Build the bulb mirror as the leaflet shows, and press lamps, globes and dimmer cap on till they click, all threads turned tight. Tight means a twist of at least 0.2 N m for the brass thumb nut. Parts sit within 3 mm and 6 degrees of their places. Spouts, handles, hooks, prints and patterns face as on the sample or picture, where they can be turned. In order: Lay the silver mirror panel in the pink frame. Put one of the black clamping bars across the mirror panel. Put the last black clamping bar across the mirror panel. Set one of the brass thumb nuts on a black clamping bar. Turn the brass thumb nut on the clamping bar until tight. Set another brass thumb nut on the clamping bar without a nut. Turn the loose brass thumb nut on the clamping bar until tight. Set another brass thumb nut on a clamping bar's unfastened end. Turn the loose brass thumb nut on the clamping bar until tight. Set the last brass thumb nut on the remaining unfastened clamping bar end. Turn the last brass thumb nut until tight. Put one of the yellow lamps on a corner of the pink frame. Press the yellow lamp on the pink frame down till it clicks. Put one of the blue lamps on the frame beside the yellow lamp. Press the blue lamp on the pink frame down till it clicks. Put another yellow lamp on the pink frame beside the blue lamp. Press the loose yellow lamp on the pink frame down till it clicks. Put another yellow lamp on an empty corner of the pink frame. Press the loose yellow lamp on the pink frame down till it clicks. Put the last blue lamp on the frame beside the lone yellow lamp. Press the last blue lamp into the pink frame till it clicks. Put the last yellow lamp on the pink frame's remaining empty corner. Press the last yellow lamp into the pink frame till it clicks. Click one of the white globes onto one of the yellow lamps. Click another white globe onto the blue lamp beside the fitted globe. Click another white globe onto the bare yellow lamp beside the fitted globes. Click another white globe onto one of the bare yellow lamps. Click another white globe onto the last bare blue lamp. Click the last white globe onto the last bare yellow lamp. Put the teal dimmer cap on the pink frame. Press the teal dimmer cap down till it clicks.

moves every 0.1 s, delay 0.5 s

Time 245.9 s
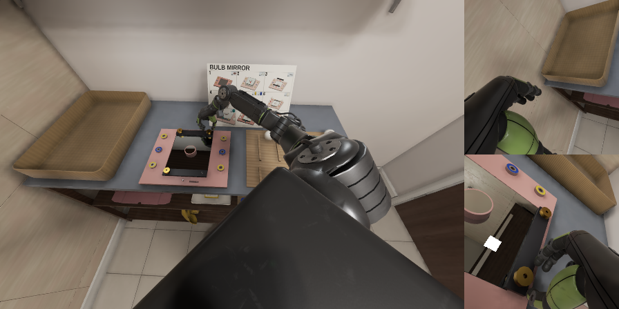C555 R470642391500600499401500512032t515524624i524571625m506570625r490540566l478539559e546593338 L378542261500600500569500428096t515512623i521394624m504394625r487393622l472396602e383530178 E456555

R508500527t499500500
R496500526m499495498
R487499516
R482498496
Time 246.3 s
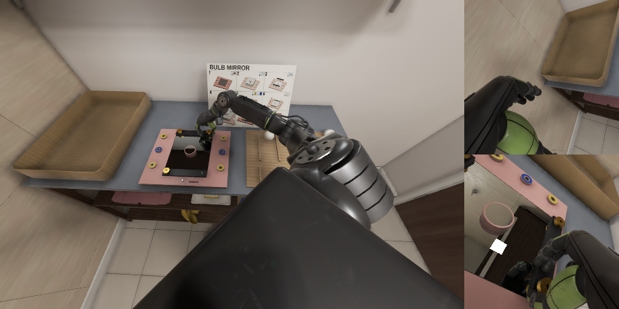C555 R472642382500600500401500512034t515522624i524571625m506571626r490540566l478539559e554594336 L378542261499600500569501428096t515512623i521394624m504394625r487393622l472396602e383530178 E456555

R485498481
R496499473
R505499471
R514498483t507507500
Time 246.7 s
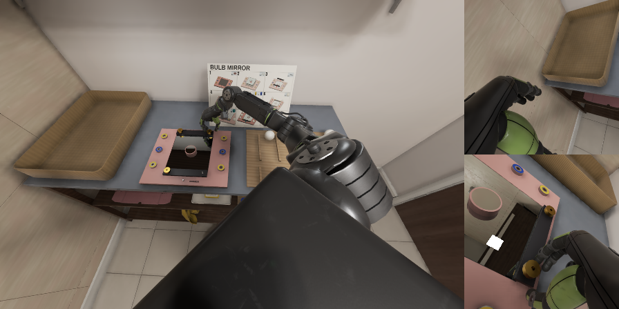C555 R474642391500600499401500512034t515523624i524572625m506571626r490540566l478539559e551593338 L378542261500600500569500428096t515512623i521394624m504394625r487393622l472396602e383530178 E456555

R520498502t503503500
R515499518t501501500
R508501527
R497500525t499500500
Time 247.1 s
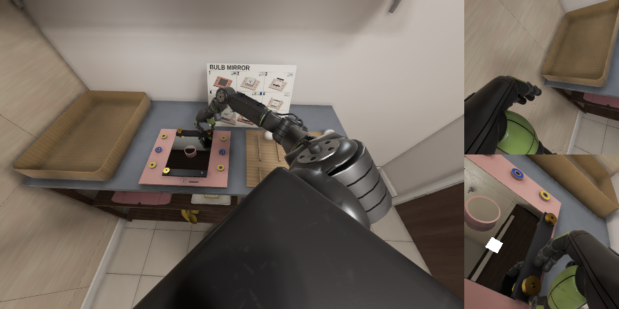C555 R469642386500600500401500512039t509517624i524571625m506570625r490540566l478539559e550594337 L378542261500600500569500428096t515512623i521394624m504394625r487393622l472396602e383530177 E456555

R487499516
R482498497i500498500
R484498481
R495499473
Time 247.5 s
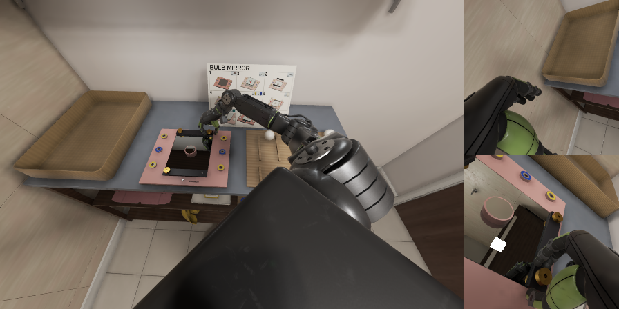C555 R475642385500600499401500512035t516523624i524571625m506575626r490540566l478539559e555594337 L378542261500600500569501428096t515512623i521394624m504394625r487393622l472396602e383530178 E456555

R505499471
R514498483t508507500
R520498501t503503500
R515499518t501501500
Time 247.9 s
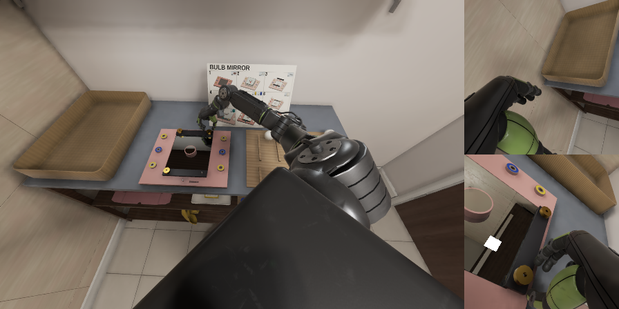C555 R470642391500600499401500512033t515523624i524571625m506571625r490540566l478539559e547593338 L378542261500600500569500428096t515512623i521394624m504394625r487393622l472396602e383530177 E456555

R507501527m500498500
R496500525m500495499
R487499515t499499500
R483498497
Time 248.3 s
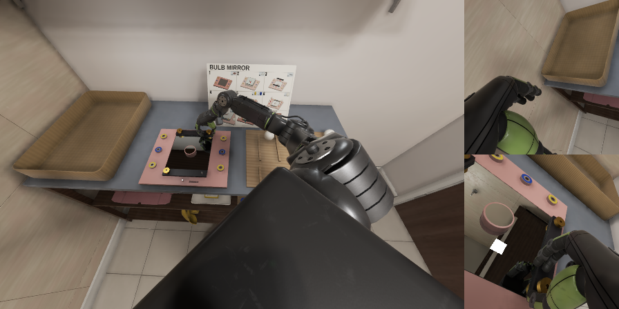C555 R472642382500600500401500512033t515522624i524571625m506571625r490540566l478539559e554594336 L378542261500600500569501428096t515512623i521394624m504394625r487393622l472396602e383530178 E456555

R485498481
R495499473
R505499472t505503500
R514498483t507507500
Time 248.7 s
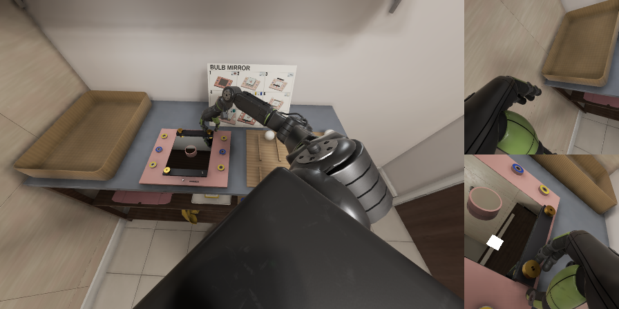C555 R474642391500600499401500512033t516523624i524572626m506571625r490540566l478539559e551593338 L378542261500600500569500428096t515512623i521394624m504394625r487393622l472396602e383530178 E456555

R520498501
R516499518t500501500
R507500528
R496500525
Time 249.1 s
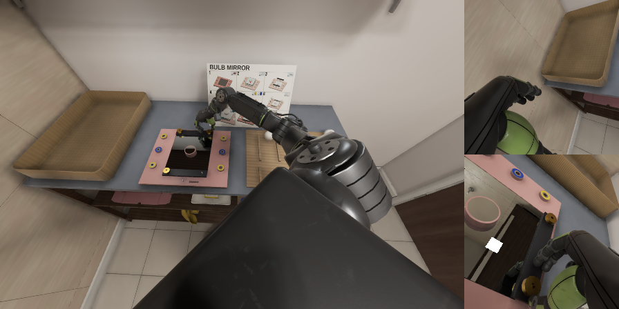C555 R469642386500600500401500512039t509517624i524571625m506571625r490540566l478539559e550594337 L378542261500600500569500428096t515512623i521394624m504394625r487393622l472396602e383530177 E456555

R487500515
R482499497
R485498481
R495498472
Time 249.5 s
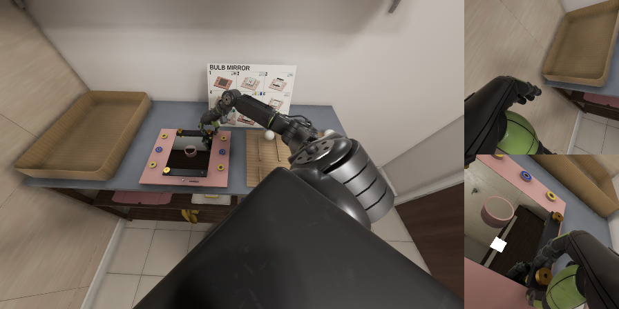C555 R475642385500600499401500512035t516523624i524571625m507576626r490540566l478539559e555594337 L378542261500600500569501428096t515512623i521394624m504394625r487393622l472396602e383530178 E456555

R505498471e522501494
R514498483t507507500
R520499502t503503500
R515500518t501501500
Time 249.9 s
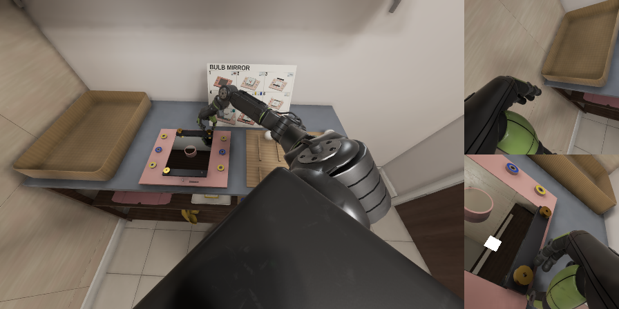C555 R470642391500600499401500512033t515523624i524571625m506571625r490540566l478539559e547593338 L378542261500600500569500428096t515512623i521394624m504394625r487393622l472396602e383530177 E456555

R507500527
R496500524t499499500
R487499516
R482498497
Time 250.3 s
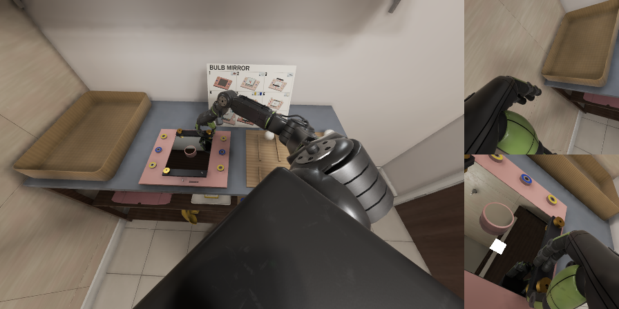C555 R472642382500600500401500512033t515522625i524571625m506571625r490540566l478539559e555594336 L378542261499600500569501428096t515512623i521394624m504394625r487393622l472396602e383530178 E456555

R484498481
R496499473
R506499471
R514498483t508507500
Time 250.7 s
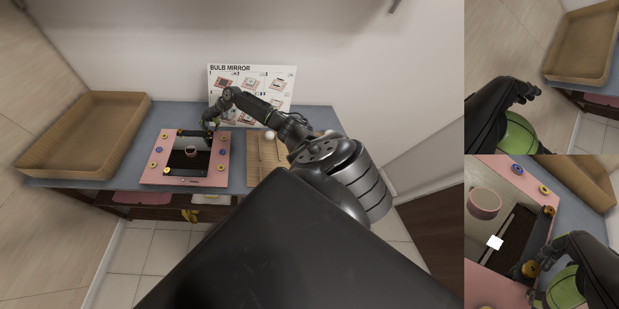C555 R474642391500600499401500512033t516523625i524572626m506571625r490540566l478539559e551592338 L378542261500600500569500428096t515512623i521394624m504394625r487393622l472396602e383530178 E456555

R519498501
R515499518t501501500
R508501527t499500500m500499500
R497500525m499495499
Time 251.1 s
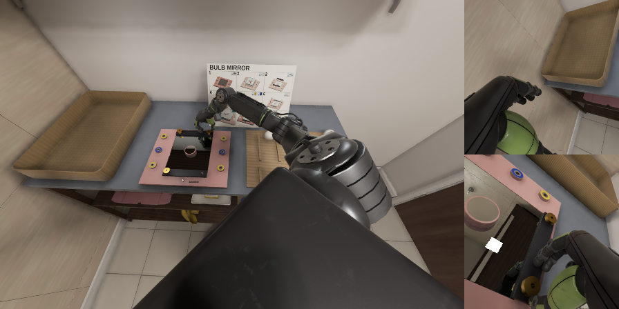C555 R469642386500600500401500512039t509517625i524571625m506571625r490540566l478539559e550594337 L378542261500600500569500428096t515512623i521394624m504394625r487393622l472396602e383530177 E456555

R487499516
R482498497
R484498481m500501500
R495499472m500501500
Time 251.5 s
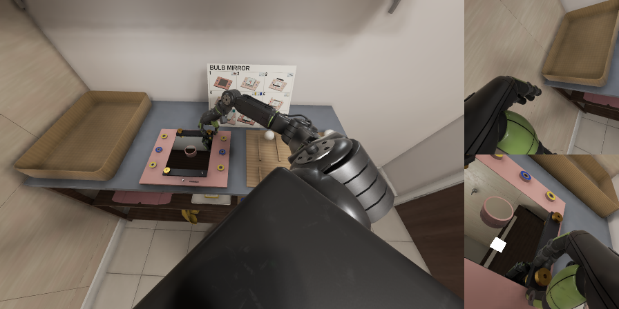C555 R475642386500600500401500512035t516523625i524571625m507575626r490540566l478539559e555593337 L378542261500600500569501428096t515512623i521394624m504394625r487393622l472396602e383530178 E456555

R506499471t505502500
R514499481t509505500
R519498500t505503499
R515499517t501501500
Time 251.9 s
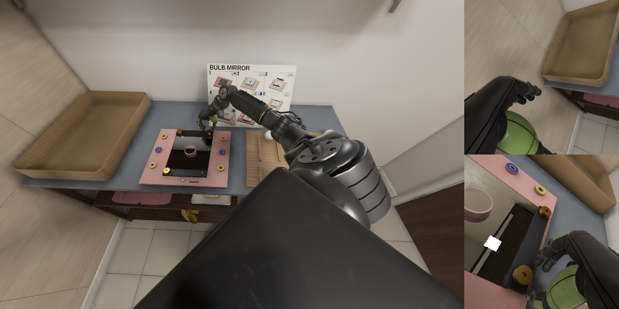C555 R470642391500600499401500512032t515523625i524571625m506570625r490540566l478539559e547593338 L378542261500600500569500428096t515512623i521394624m504394625r487393622l472396602e383530177 E456555

R508500526t500498500i500502500m501500500
R497499514m500496499
R490499498m500499500
R492499492i499498500
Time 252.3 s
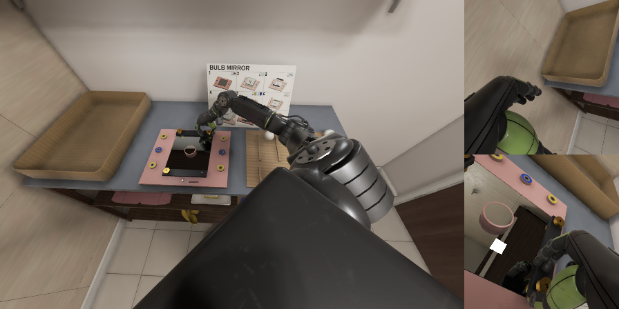C555 R472642382500600500401500512034t514522625i524571625m506571625r490540566l478539559e554594336 L378542261500600500569501428096t515512623i521394624m504394625r487393622l472396602e383530178 E456555

hold
R500498498
hold
Rt500505500i500494500m500495500
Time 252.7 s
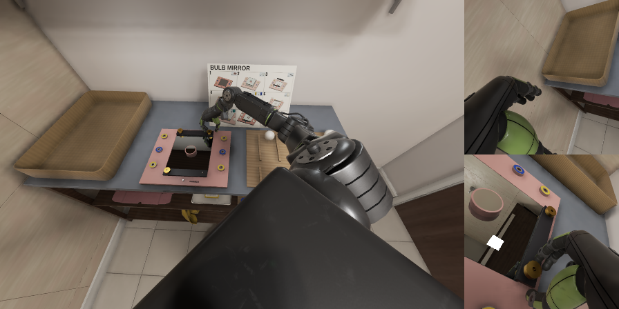C555 R475642389500600499401500512036t515522624i524574626m507572625r490540566l478539559e553593338 L378542261500600500569500428096t515512623i521394624m504394625r487393622l472396602e383530178 E456555

R501500499501500501500
R501500498501500502500i500494500m500495500
Rt500504500i500494500m500495500
R501499499500501500500t500499500i500494500m500495500
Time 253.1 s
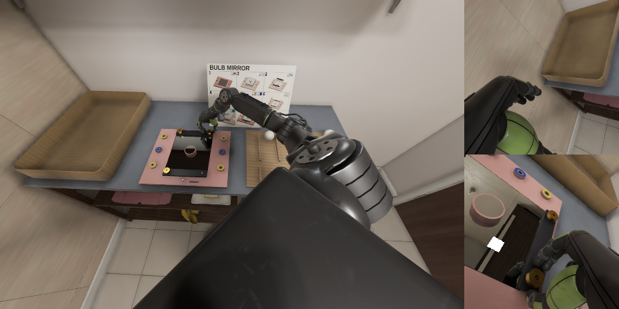C555 R472642387500600499401500512036t515521624i523572626m506572625r490540566l478539559e552593337 L378542261500600500569501428096t515512623i521394624m504394625r487393622l472396602e383530178 E456555

R501499499500503500500i500494500m500495500
R500499499500506500500i500499499m500494500
R501499499500510500500m500494500
R502499499500514500500t500506499i499495499m500498499
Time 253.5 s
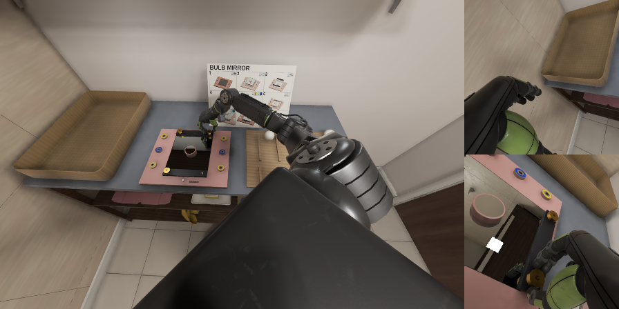C555 R472642387499600500401499512027t515525624i523566626m506568625r490540566l478539559e553594337 L378542261500600500569500428096t515512623i521394624m504394625r487393622l472396602e383530178 E456555

R502499499500517500500t501517496i499489497m500493496r500500498l501501498
R502499499500518500500t502526492i498484495m499488493r500500497
R501499499500519500500t504527491i497483494m499486493r500500497l501501497
R501499499500519500500t505527491m499485493r500500497
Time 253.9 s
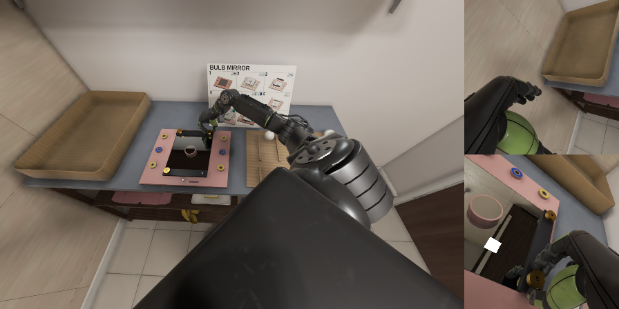C555 R472642387498600500401498517023t515524624i524562626m506562626r490540566l478539559e553594336 L378542261500600500569500428096t515512623i521394624m504394625r487393622l472396602e383530178 E456555

R501499499500518500500r500500497l500500498
R502499499500518500500t508527490r500500497l500500498e499504497
R502499499501517500500t509527490r500500497l500500498
R502499499501514500500
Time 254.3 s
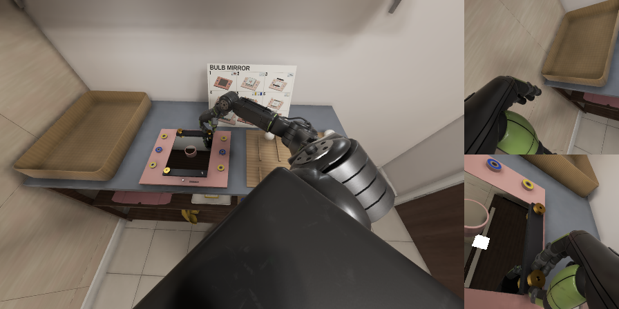C555 R472642387499600500408499540019t513528624i525561626m507562626r490540564l479540558e556595335 L378542261500600500569500428096t515512623i521394624m504394625r487393622l472396602e383530178 E456555

R502499499500508500500t510527490i497484494r500501497l500501498
hold
R501499499500501499500t511526490m498483492l500501498
hold
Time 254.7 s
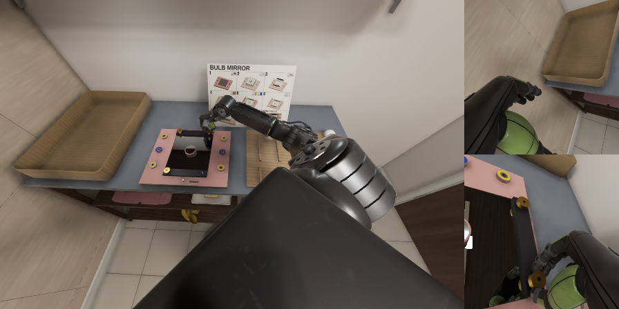C555 R472642387498600501423498564018t510528624i524560626m507562626r490540561l479540555e557598333 L378542261500600500569500428096t515512623i521394624m504394625r487393622l472396602e383530178 E456555

Rt512526490r499501499l500501499
R501499499500501500500
R501499498499506500500i495482493m501486494r499502499
R501499498499511500500
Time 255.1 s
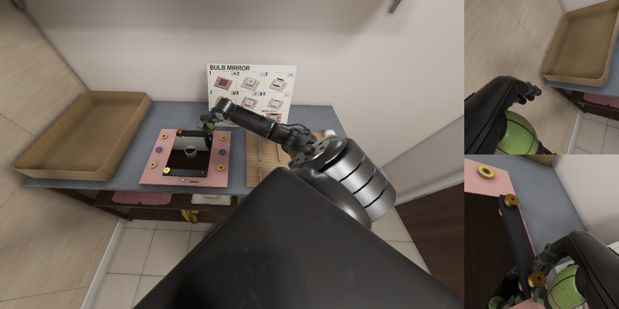C555 R472642387498600502432498573017t511529624i525560626m507562626r490541557l479541553e557599332 L378542261500600500569500428096t515512623i521394624m504394625r487393622l472396602e383530178 E456555

R500499498500513500500
R500499497500513500500
R500499497500513500500t512527490
R499499496499513500500
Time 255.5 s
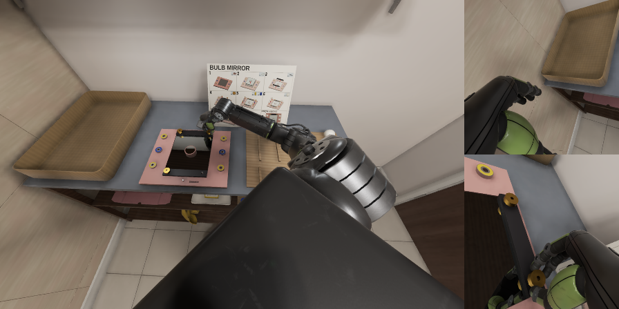C555 R472642387499600502432498574017t512529624i526560626m504560625r490542556l478542551e556599331 L378542261500600500569500428096t515512623i521394624m504394625r487393622l472396602e383530178 E456555

R499499496i496480492m500487494
R499499496500503499500
Rt514526490
hold
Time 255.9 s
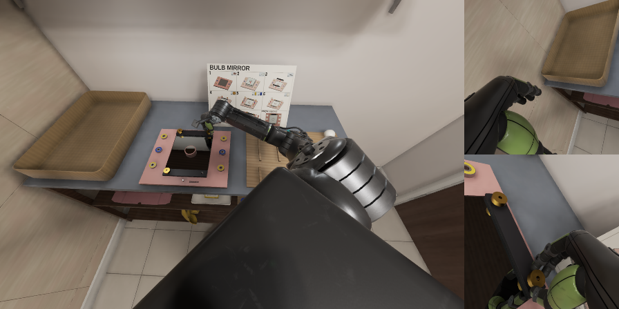C555 R472642387499600502446498584017t512529623i524561626m506560626r490543556l478542551e554602330 L378542261500600500569500428096t515512623i521394624m504394625r487393622l472396602e383530177 E456555

R500498499500500500500
Rt515527490i496479491
R500498498
hold
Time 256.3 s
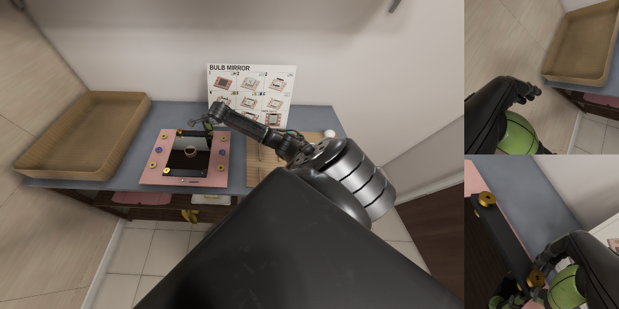C555 R473642387499600502456498590017t511529623i524561626m507560626r490543556l478542551e552603329 L378542261500600500569500428096t515512623i521394624m504394625r487393622l472396602e383530177 E456555

R500499499500500500500
hold
Rt515528490i495479491m498490495
hold
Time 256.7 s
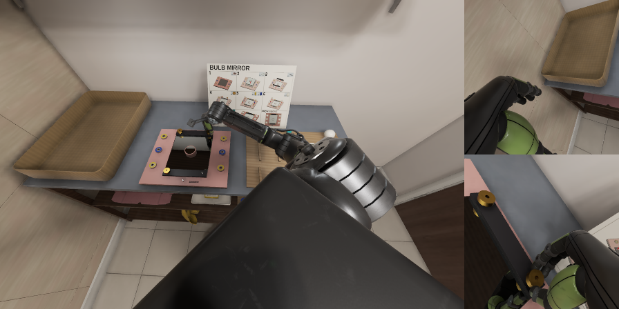C555 R473642387500600503456498590017t512529624i525561626m507559625r490543556l478542551e551603329 L378542261500600500569500428096t515512623i521394624m504394625r487393622l472396602e383530177 E456555

R500499499500500500500
Rt514528489i493477490m500494497
hold
R499499499i492476489m501497499
hold
R498499498499497500500t508516495i495486495m500498499
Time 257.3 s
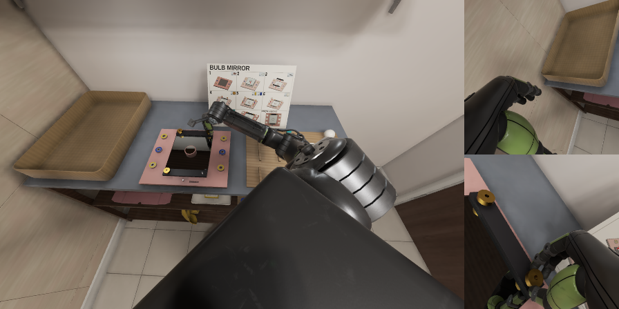C555 R473642388500600503456498590016t514528624i527561626m505557624r490543556l478542551e552603329 L378542261500600500569500428096t515512623i521394624m504394625r487393622l472396602e383530178 E456555

R497499496498491500500t501502500i501498500m499499500
R496499495498483500500t500498500i502501500m499502500
R496499495499476500500t500496500i501503500m500504500
R497499496499473500500t500492500i500510499m500512500r500499502l500499501
R498499497500473500500i498509498m501513500r500499504l500498503
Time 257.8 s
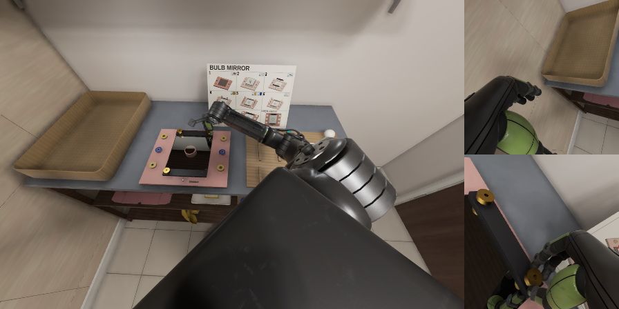C555 R473642388500600503456498590015t516528624i526562626m506555624r490543556l478542551e552603329 L378542261500600500569500428096t515512623i521394624m504394625r487393622l472396602e382530178 E456555

R499498498500479501500t500499500i498508498m502512500l501498506
R501498500500490501500i496503499m501505501r500499506l501499503
Ri497498500m501500501
Ri498497501r500501503l500500502
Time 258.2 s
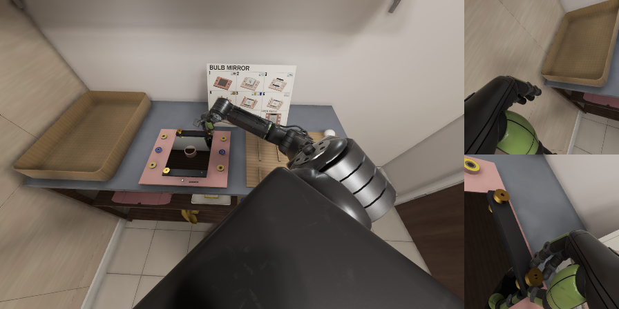C555 R473642387501600501436500577020t515526624i528564627m505558624r490543556l478542551e554600331 L378542261500600500569500428096t515512623i521394624m504394625r487393622l472396602e382530177 E456555

Rm500498500r500500502
Rr500500502
Rl500500502
hold
